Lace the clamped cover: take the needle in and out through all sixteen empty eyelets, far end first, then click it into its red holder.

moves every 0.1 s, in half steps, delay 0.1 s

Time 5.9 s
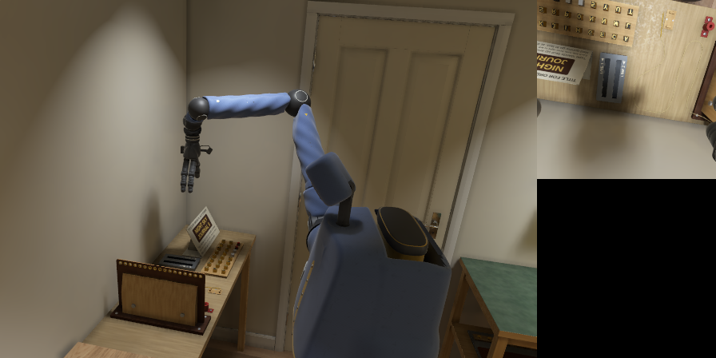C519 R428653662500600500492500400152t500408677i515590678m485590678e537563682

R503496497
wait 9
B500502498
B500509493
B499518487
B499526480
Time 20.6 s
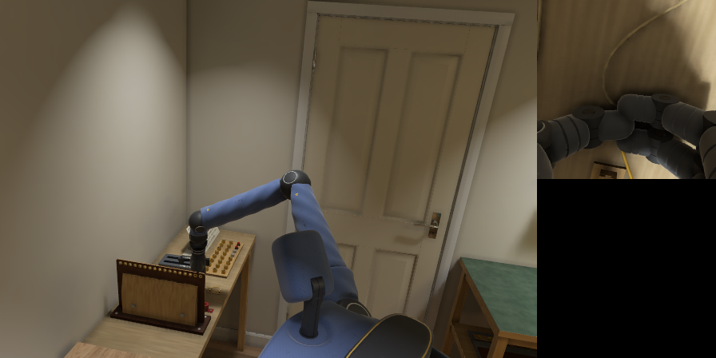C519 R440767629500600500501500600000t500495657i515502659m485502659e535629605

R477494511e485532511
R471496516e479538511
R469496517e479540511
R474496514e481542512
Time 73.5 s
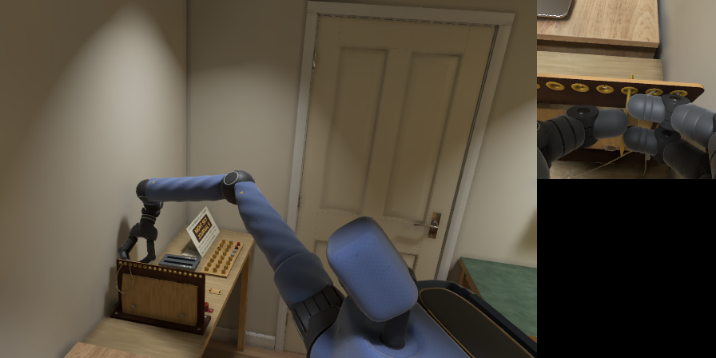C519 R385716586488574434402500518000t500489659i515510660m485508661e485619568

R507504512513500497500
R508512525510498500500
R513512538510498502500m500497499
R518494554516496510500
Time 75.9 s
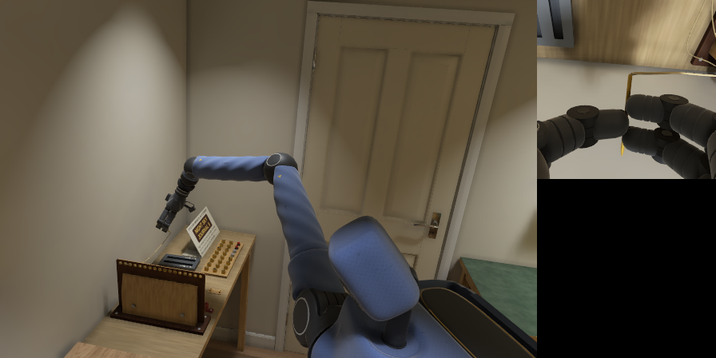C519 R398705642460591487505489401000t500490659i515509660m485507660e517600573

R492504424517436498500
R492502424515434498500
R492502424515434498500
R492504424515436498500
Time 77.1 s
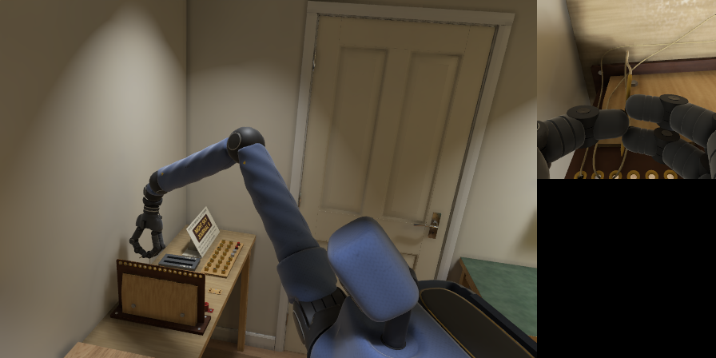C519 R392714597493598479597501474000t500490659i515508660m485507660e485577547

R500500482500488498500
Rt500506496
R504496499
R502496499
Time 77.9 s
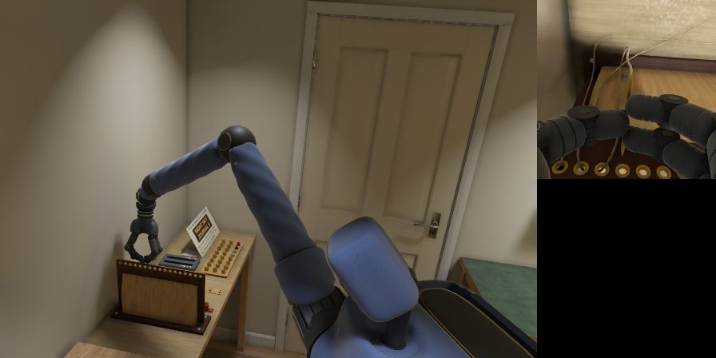C519 R391715594497598479598500482000t500491659i515509660m485508660e483577545

hold
R503496497
R502492490t500507495i500494497m500493496
R500488484t500508495
R499488477496500501500
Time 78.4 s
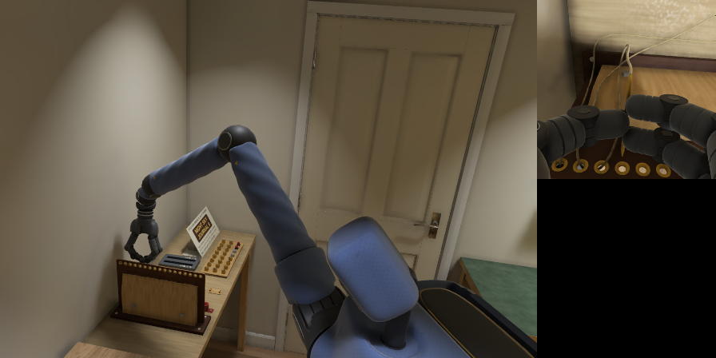C519 R391714593496598479598500482000t500491659i515508660m485508660e484576545

R500492475489500503500i500494496
R500498482478500505500
R501502488470500505500
R500506490463500507500t500509494i500493496m500492495
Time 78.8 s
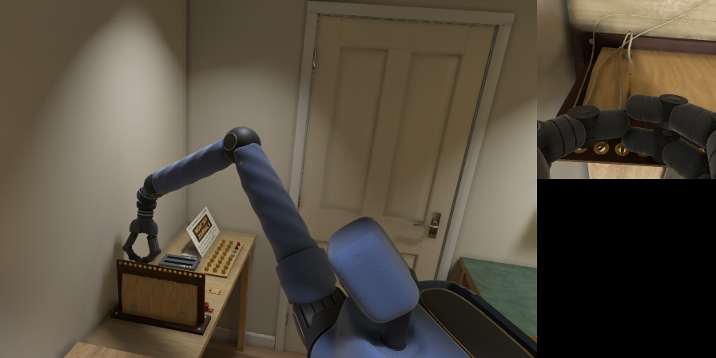C519 R390714589494594466598500482000t500491659i515508660m485507660e488581552

R500506490461500509500
R502506492461500509500t500508495
R500506492461500507500t500509494
R500506490463500507500t500510493i500492495m500491494
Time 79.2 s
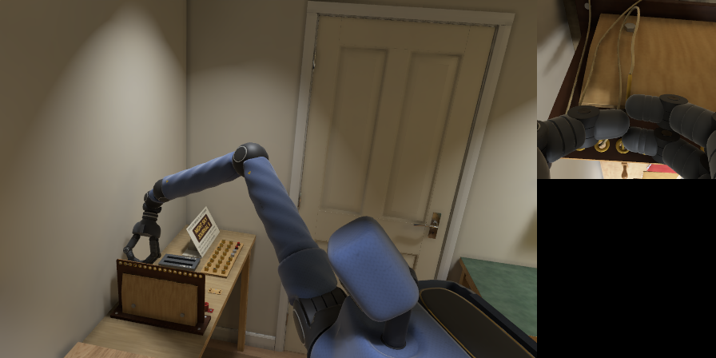C519 R390716586489580441598500482000t500491659i515508660m485507660e495598565

R502506492468500506500t500511492i500491494m500490494
R504504493474500506500t500511493i500491495
R502502492483500504500
R502500492491500502500
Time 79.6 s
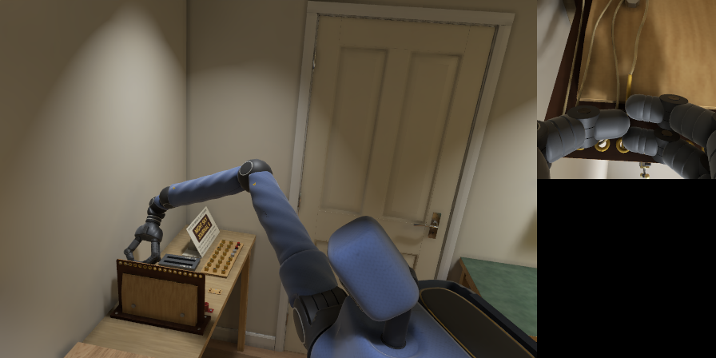C519 R389717585487568428598500482000t500491659i515508660m485508660e498610571

hold
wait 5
Rt500507495i500495497m500494496
Rt500501499i500499499m500499499
Rt500499500i500501500m500501500
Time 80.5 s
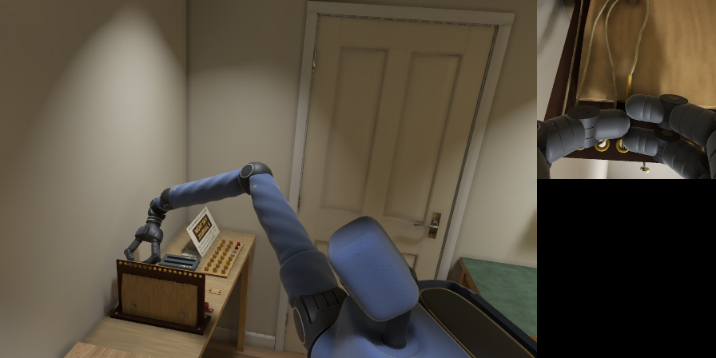C519 R389717585486566426598500482000t500491659i515508659m485508660e499613572

Rt500497500i500503500m500503500
Rt500496500i500504500m500504500
Rt500493501i500507501m500508501
Rt500492500i500507501m500508500
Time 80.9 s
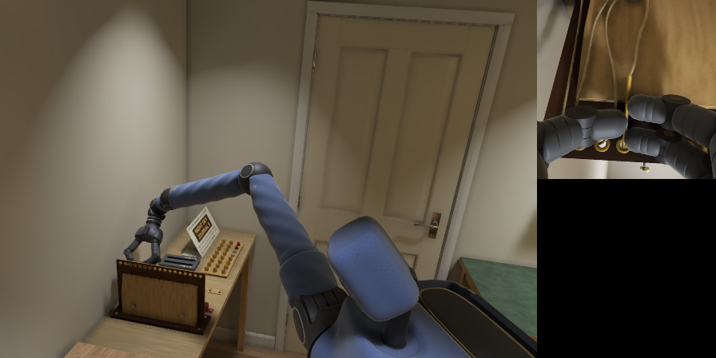C519 R389717585486566426598500482001t500487658i515511659m485510660e499613572

Rt500495500m500508500
Ri500502500
Rm500504500
Rm500502501
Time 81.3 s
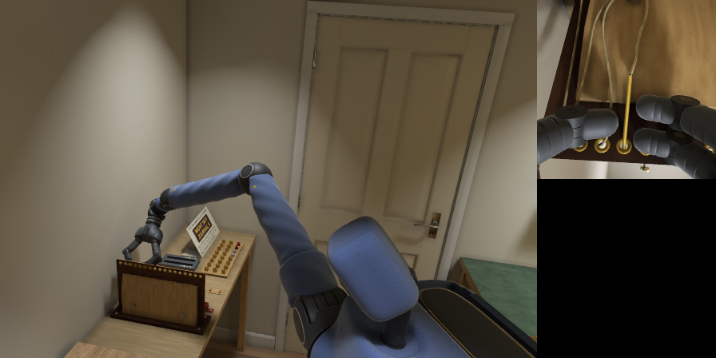C519 R389717585486566426598500482014t500481658i515517660m485518660e499613572

hold
R504498501m500500501
R504506507502500500500
R506514516506500500500m500498500
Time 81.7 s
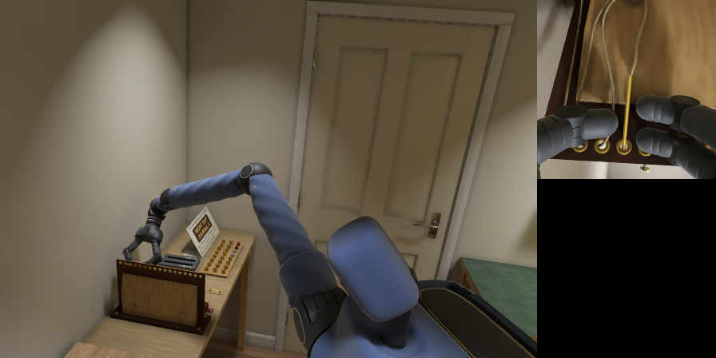C519 R389718586486566426598500482014t500481658i515517660m485519660e498614572

R508520525509500498500
R510522527511500499500
R509518523509500498500m500499500
R507510514506500500500
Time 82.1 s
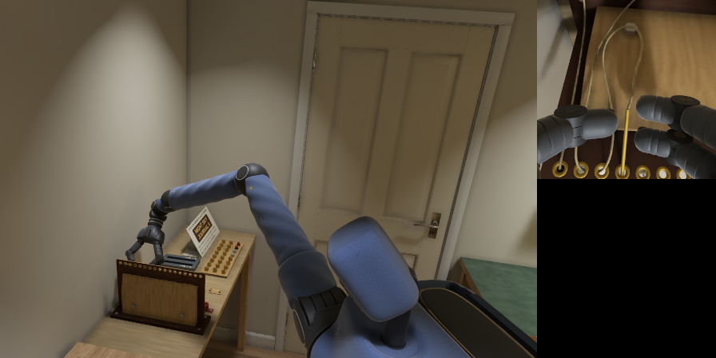C519 R390723592488571431598500482014t500481658i515517660m485518660e495614571

R505502505
hold
hold
hold
hold
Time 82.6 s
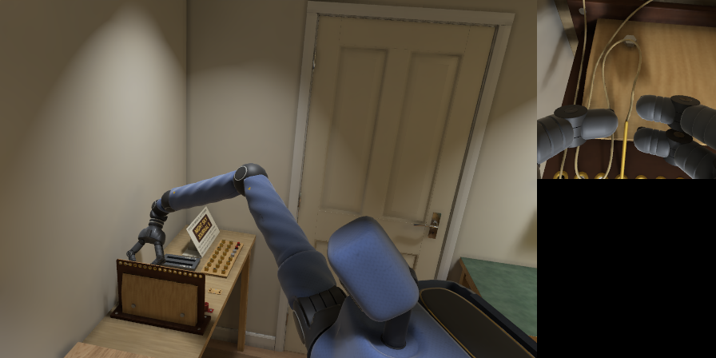C519 R391724593487572432598500482013t500481658i515517660m485517660e495614571

hold
R505496495
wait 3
Rt500502500i500498500m500497500
R502498499t500505500i500495500m500495500
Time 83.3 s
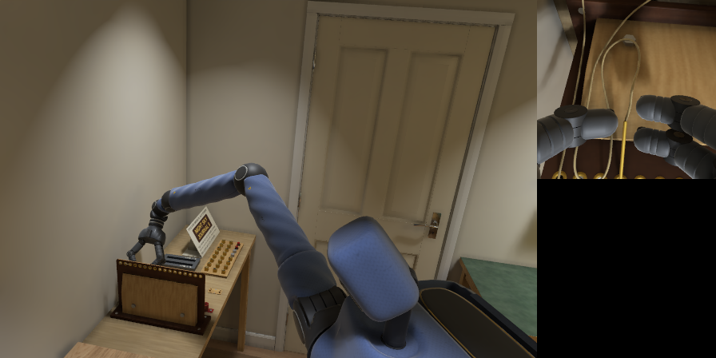C519 R391724593487572432598500482013t500482658i515517660m485517660e495614571

Rm500495500
R503496497t500504500i500495500m500495500
Rt500504500i500495500m500495500
Ri500495500m500495500
